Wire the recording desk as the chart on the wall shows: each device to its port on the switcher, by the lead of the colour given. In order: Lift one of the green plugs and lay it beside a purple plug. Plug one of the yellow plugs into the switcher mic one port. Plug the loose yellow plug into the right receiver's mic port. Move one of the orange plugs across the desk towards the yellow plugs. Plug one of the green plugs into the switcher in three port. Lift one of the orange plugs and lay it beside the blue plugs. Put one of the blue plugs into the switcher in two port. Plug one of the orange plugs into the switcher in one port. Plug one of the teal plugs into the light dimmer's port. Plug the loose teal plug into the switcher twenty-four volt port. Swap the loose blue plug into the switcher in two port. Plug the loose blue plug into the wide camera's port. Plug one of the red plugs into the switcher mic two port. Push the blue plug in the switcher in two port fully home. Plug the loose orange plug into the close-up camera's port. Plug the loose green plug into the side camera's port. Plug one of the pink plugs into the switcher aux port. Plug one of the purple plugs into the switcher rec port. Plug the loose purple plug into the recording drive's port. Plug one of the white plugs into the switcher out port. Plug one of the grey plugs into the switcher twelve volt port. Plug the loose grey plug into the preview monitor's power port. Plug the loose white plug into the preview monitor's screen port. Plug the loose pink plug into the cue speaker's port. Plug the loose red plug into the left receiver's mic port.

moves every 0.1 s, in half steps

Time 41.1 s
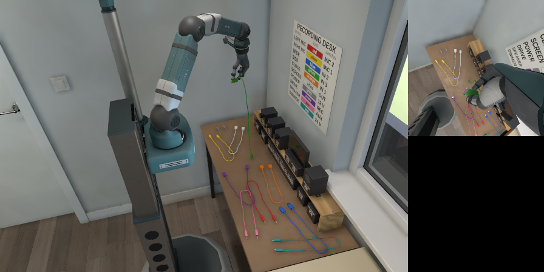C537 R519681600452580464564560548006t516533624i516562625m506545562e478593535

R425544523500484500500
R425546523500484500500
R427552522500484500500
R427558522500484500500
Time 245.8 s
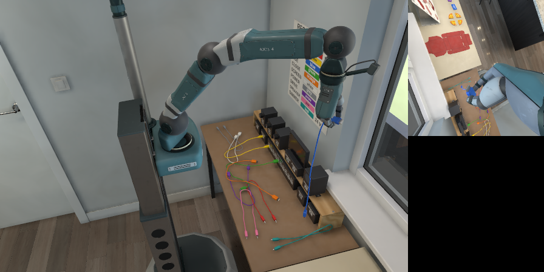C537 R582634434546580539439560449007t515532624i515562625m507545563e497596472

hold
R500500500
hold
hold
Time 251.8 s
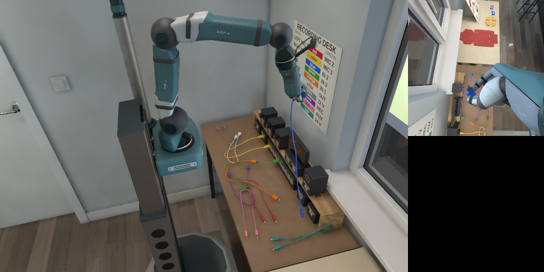C537 R570641485545572552486563424006t515532624i516562625m507545562e459581494

R477512601497468485500
R477512603497468485500
R477512603497468485500
R479512604499468485500
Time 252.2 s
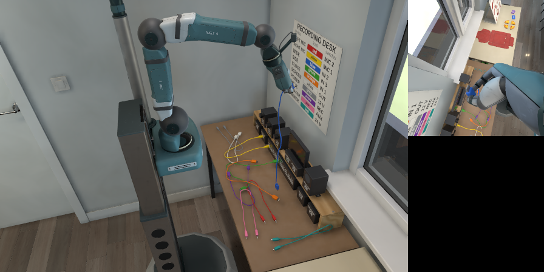C537 R565643506540569560511562422006t515532624i516562625m507545562e449581495

R479512604500468484500
R479512604502468484500
R477512603501468486500
R477512603501468486500
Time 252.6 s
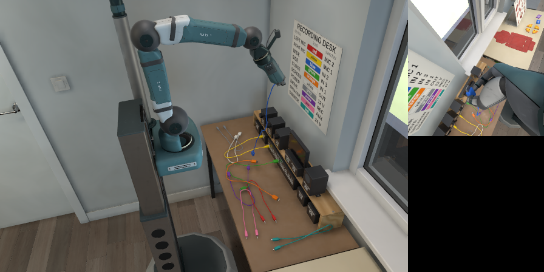C537 R560646527532565568536558427006t515532624i516562625m507545562e444582493

R478512600503470488500
R480512598503472488500
R480510596502474490500
R479510592502476492500
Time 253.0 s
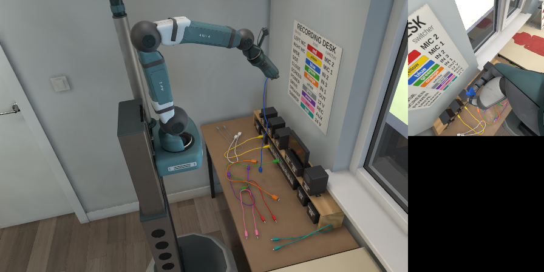C537 R555649546523563575555555437006t515532624i516562625m507545562e445582491

R480510588503478495500
R481510586503478497500
R481510584500480498500
R484508580500482498500
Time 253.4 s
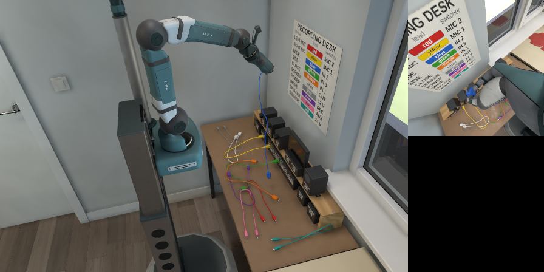C537 R551651563513561578566554447006t515532624i516562625m507545562e450581492

R484508578502482498500
R482508578502484500500t504517494
R481510578500484500500
R483510576500484500500
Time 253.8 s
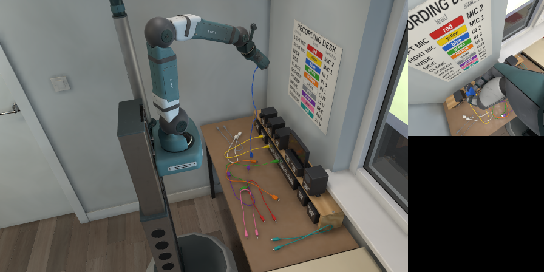C537 R548653579504561579572553455006t516533624i516562625m507545562e456581496

R483508576500486500500
R481508576502486500500
R481508574502486500500
R481508574500486500500
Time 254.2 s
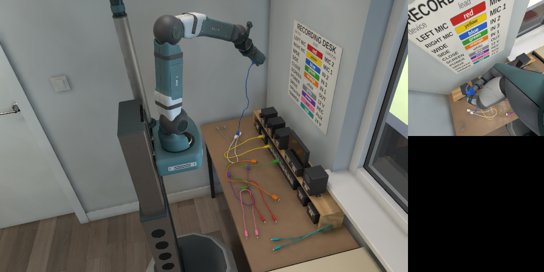C537 R544655594495561579576554463006t516533624i516562625m507545562e462582503

R481508574500486500500t501514496i501486495
R481510574502488500500t502516495i502484494
R481510574502488500500t502517495
R481508574500488500500t502517494
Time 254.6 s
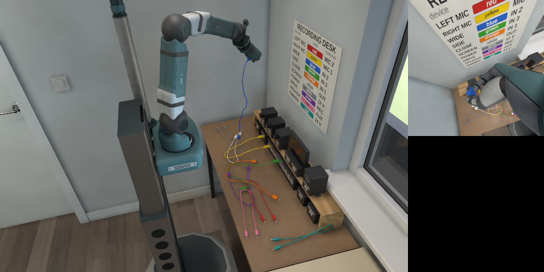C537 R540657610488561578579554470006t516532624i516561625m507545562e468584511

R481508574500488500500
R481508574502488498500
R481508574502490498500
R481508574502490500500
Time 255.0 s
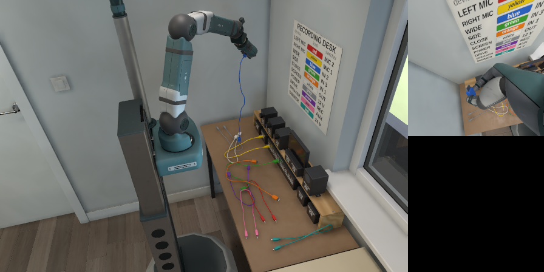C537 R537659625481561577581553478006t516532624i516562625m507545562e472587520

R482508572500490500500
R482510572500490500500
R481508574502490500500
R482508572502492500500
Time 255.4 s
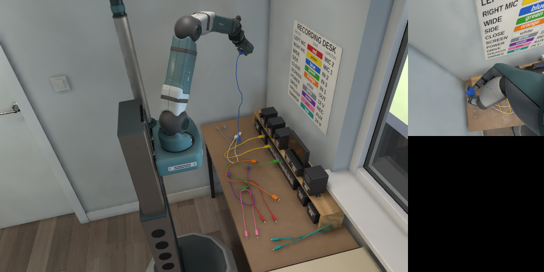C537 R533661640476561575583554483006t516532624i516562625m507545562e476592530

R482508572502492500500
R482510572502492500500
R482510572500492500500
R482508570500492500500
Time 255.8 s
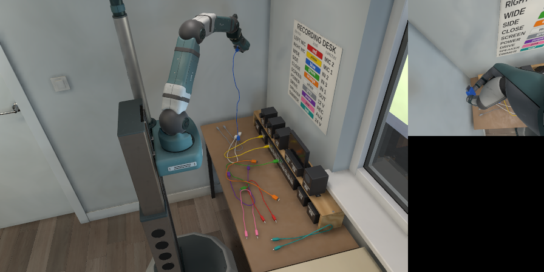C537 R529663656471561574583554488006t516532624i516562625m507545562e478599541

R485506558502494498500
R490504545502496498500
R493502523t501514495i502486495
R496500507t500508498i501491498
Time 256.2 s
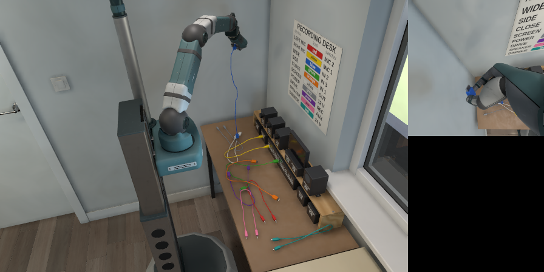C537 R527664665468561573584554491006t516532624i516562625m507545562e480605548

Rt500507498i501493498
hold
R500500500500500500500
hold
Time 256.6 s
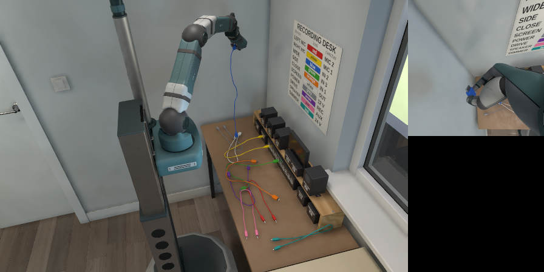C537 R527664665469561573584554492007t515532624i516562625m507545562e480605548

hold
R500498498
hold
hold
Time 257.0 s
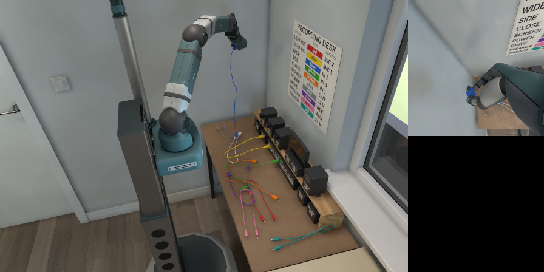C537 R527664665468561573584554492007t515532624i516562625m507545562e480605548

hold
R492518492
R483538484500498500500
R474550478
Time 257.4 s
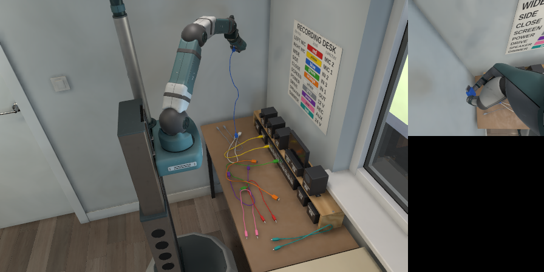C537 R525668664468561573584553492007t515532624i516562625m507545562e479604547

R469550473500498500500
R461548465500496500500t501509498i501491497m500500501
R450544456t501511497i501489496
R443540450500494500500t501513496i502487496
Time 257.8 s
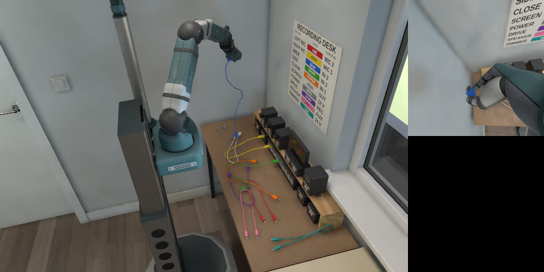C537 R517678657467561572584554494007t515532624i515562625m507545563e475599543

R442540448498494500500t501515495i502486495
R440542448498494500500t502517495i503484495
R438546447500494500500i503483494
R436548447500492500500
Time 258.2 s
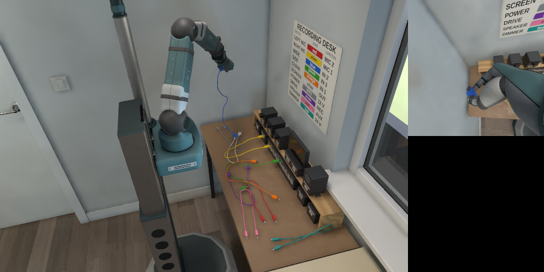C537 R506686647464561571585553497006t515532624i516562625m507545563e471594537

R434550446498492502500
R432554446498492502500
R434558446498492502500
R439560445492498506500
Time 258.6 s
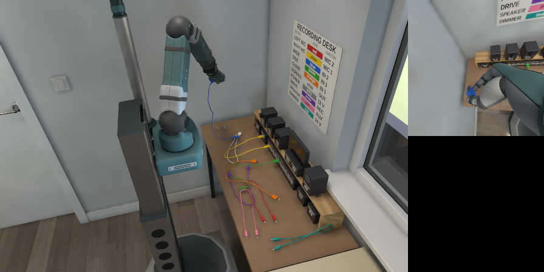C537 R491698634459561568584554502006t515532624i516562625m507545563e467592534

R449564443485504513500
R464560451478510518500
R480552461473516519500t502514495i502486495
R491542467473520519500t502516495i502484495
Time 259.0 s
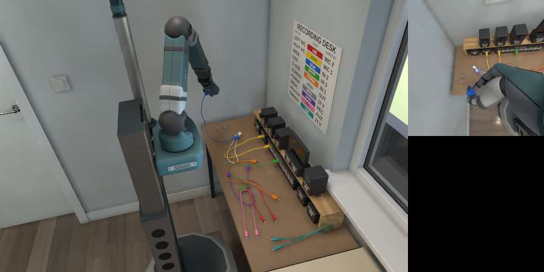C537 R483711623457565562577562488006t515532624i516562625m507545563e466593536

R496536470474520517500i503483494
R501534476474522515500t502514495i502486495
R505532479472522514500t501508497i501491497m500501499
R505532479472522514500t502507498i501493498
